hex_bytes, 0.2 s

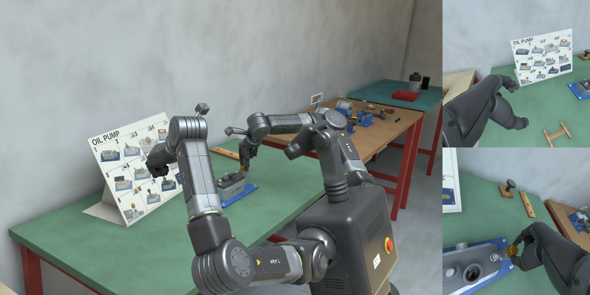R 118 627 1586, 0 100 0, -18 0 98, 10, tips 8 30 124, 17 64 126, 6 45 63, -10 43 56, -22 42 51. L -103 454 1078, 22 87 45, 90 -1 -44, 70, tips 15 -4 125, 24 -89 126, 6 -89 126, -10 -40 66, -22 -39 60. Base. Camera 714, 2 33 94, 100 -5 0

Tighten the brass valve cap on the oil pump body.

7FB8007B0800800800DF48027BF80580183B80480080380E8008008008008008008028047FE80080080044C8008008008008008008008008008008008008008008008007FF7FD
